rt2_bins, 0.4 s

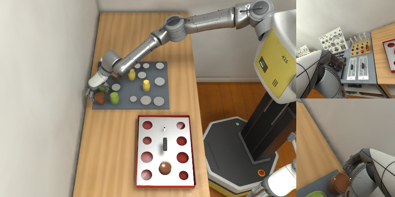R 865 -259 73, 0 0 -100, 96 27 0, 65, tips 12 10 134, 26 91 136, 7 91 135, -11 43 71. L 384 449 362, 0 0 -100, -95 -30 0, 104, tips 9 10 133, 25 -112 135, 6 -113 135, -11 -113 131. Base. Camera 809 595 1268, -13 -54 -83, -97 24 0

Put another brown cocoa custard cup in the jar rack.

0 129 128 122 128 128 128 128 129 132 128 128 122 128 128 122 128 128 128 128 128 128 128 128 128 128 0 128 128 128 128 128 128 128 128 128 128 128 128 128 128 128
